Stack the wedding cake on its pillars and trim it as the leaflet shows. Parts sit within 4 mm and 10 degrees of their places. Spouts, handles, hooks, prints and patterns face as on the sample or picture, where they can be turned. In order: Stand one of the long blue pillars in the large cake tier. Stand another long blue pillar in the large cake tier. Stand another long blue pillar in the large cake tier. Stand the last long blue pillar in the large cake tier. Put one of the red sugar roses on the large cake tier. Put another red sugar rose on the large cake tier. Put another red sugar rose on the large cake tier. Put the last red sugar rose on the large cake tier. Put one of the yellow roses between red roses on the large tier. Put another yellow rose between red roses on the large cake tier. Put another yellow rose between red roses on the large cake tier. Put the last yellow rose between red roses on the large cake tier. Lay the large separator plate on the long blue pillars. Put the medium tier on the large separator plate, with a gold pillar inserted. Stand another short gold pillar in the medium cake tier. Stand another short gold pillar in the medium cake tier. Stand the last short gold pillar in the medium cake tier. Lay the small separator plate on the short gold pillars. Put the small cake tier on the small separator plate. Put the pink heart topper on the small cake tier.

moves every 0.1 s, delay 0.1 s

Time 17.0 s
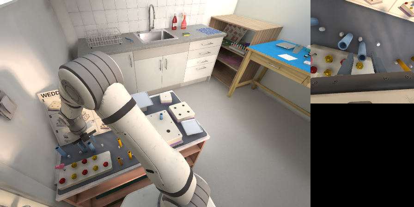C544 R412664344500600500573500568040e468539310

hold
hold
R500499500500500499475
hold
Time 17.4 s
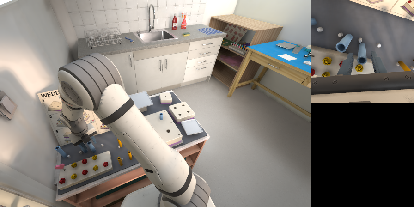C544 R412666344500600500573500568040e467539310

hold
hold
hold
hold
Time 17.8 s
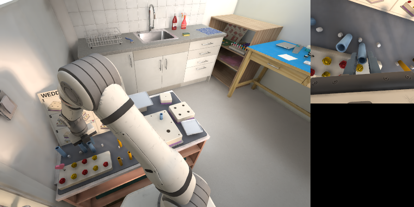C544 R412666344501600500573499568020e466540310

R500500500500500501494
hold
R500500500500500500500
hold
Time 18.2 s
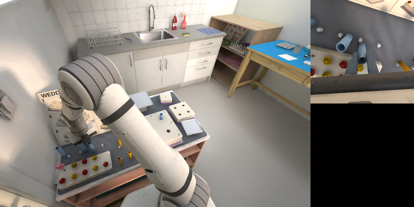C544 R412666344500600500573500568018e466540310

hold
R501491500
R501482500
R503472500
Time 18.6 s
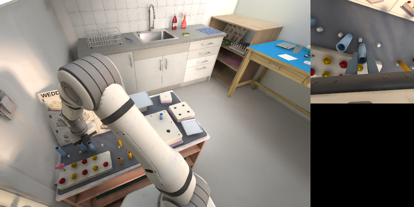C544 R412665344500600500573500568018e467539310

R508466500500501500500
R524468499500502500500
R539475499500503500500
R548483500
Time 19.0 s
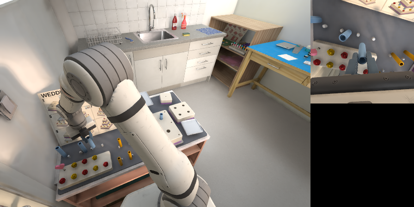C544 R417652344500600500574500567018e476531306

R551489500500502499500
R551493500500502499500
R552494501500502499500
R552495503500502499500
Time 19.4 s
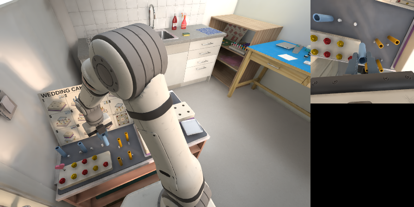C544 R438646344500600500576500565018e491523301

R552495505500502499500
R551495507500502500500
R551495509500502500500
R551495511500502499500
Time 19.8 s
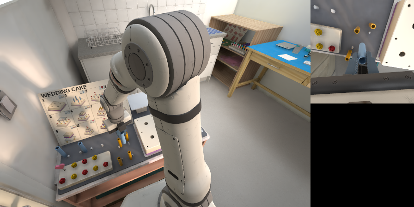C544 R461644346499600500578500562018e505519297

R550495514500502499500
R550495517500502499500
R549495519500502499500
R548495520500502499500
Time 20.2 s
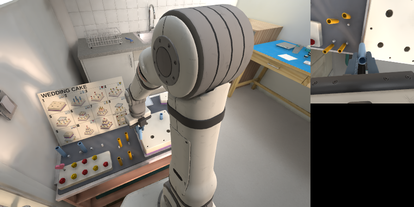C544 R486641353499600500580501560018e515517293

R548495522501502499500
R548496523501502499500
R547498524500502499500
R543503522500503499500
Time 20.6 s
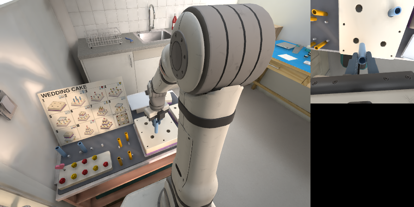C544 R504640361499600500582501557018e519517295

R537509519
R522514511
R508516505
R501510502
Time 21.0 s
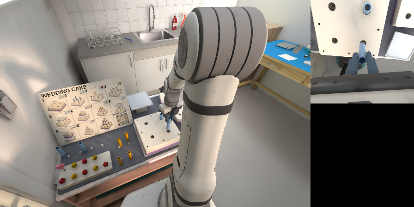C544 R519644368500600500583500555018e521519304

R500504501
R500500500500501500500
hold
hold
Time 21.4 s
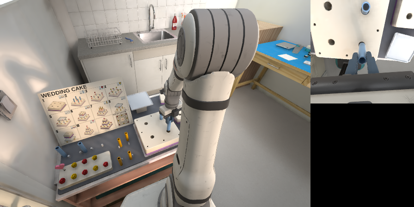C544 R519646368500600500584500554018e522519305

R500505500
R499510499
R499510500
R500508500
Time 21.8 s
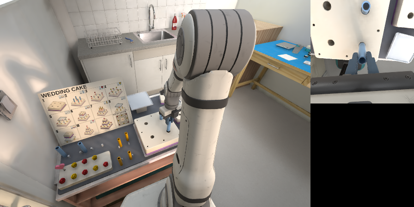C544 R519648368500600500584500554018e521520306

R500508500
R500511500
R500519501
R500522501
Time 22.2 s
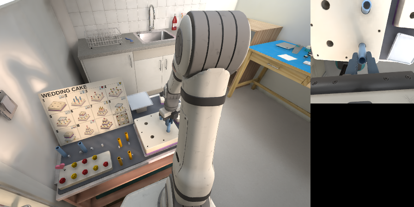C544 R519651368500600500584500554018e521520309

R500522501
R500521501
R500520501
R500517501
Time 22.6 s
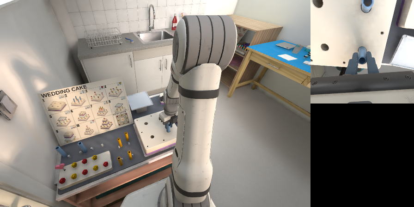C544 R519659368500600499584500554018e521523316

R500511500
R500508500
hold
hold
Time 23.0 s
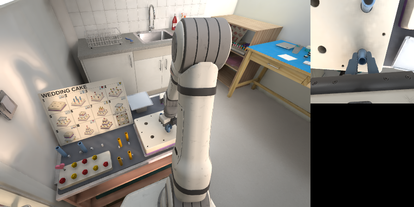C544 R519662368500600500584500554018e521524319

R500504500
R500501501500500500522
R500500501
hold
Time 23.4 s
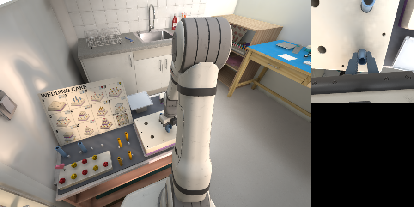C544 R519662368500600500584500554020e521524318

hold
hold
hold
hold
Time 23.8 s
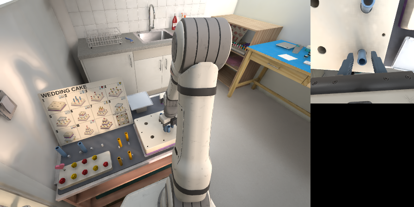C544 R519662368500600500584500554040e521524319

hold
R500491499
R500482499
R499472499
R497466499
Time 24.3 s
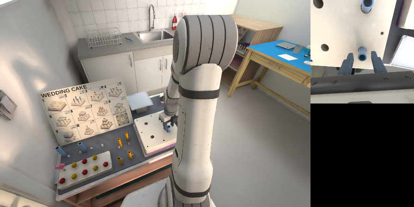C544 R519657368500600500584500554040e521523315

R487462497
R475463495
R462475493
R454489491
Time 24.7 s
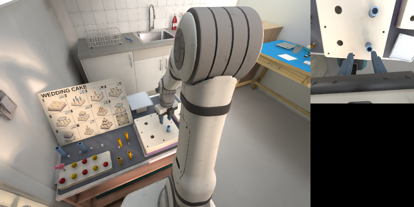C544 R511641367500600501584499554040e520518301

R450500490
R449505490
R449508490
R449509490
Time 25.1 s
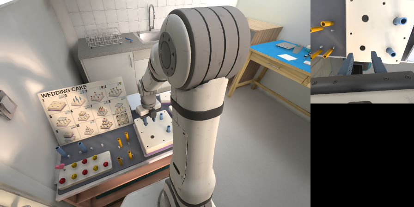C544 R487641361501600500584499554040e513518299

R449509490
R449509490
R449509490
R449509490
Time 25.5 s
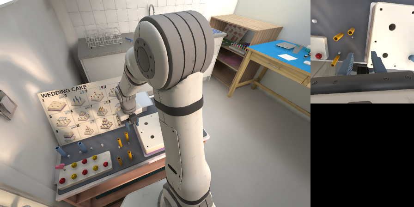C544 R467644357501600500584499554040e506520302

R449509490
R449509490
R449509490
R449508490
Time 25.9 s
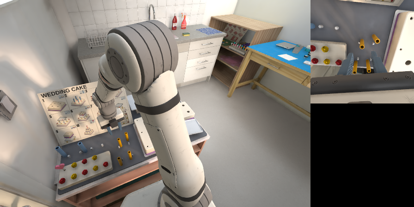C544 R445648353501600500584499554040e494524305

R449508490
R450509490
R450509490
R450508491
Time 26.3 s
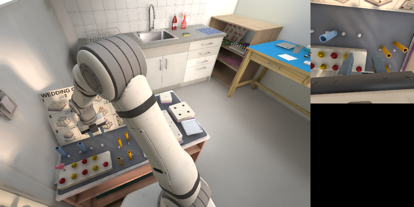C544 R423652348501600500584499554040e481530307

R453507491
R458507492
R468505493
R479503495
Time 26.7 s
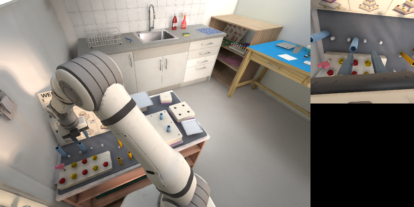C544 R402655344501600500584499554040e466539308

R490501498
hold
hold
hold
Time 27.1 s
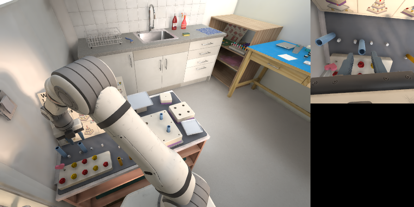C544 R400655343500600500584499554040e464540308

hold
R500500500
R500504500
R499510499
R499516499
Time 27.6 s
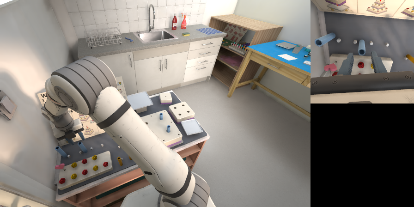C544 R399657343500600500584500554040e464541308

R500519499
R500518500
R500515500
R500511500
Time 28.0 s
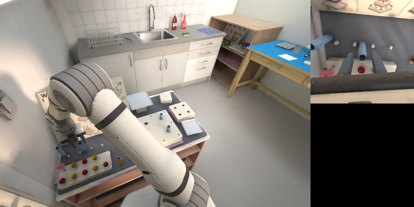C544 R399664343500600500584500554040e461543310

hold
hold
R500500500500500500475
R500500500
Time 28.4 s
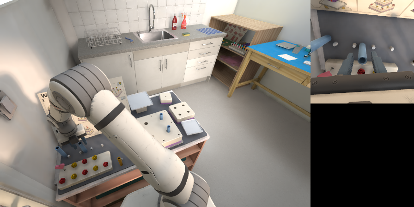C544 R399666343500600500584500554040e460545310

hold
hold
hold
R500500500500500500494
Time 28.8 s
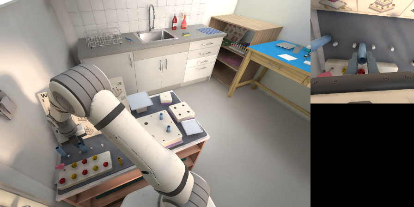C544 R399666343500600500584500554018e460545310

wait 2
R500491500
R501480500
R505469501
R510465504
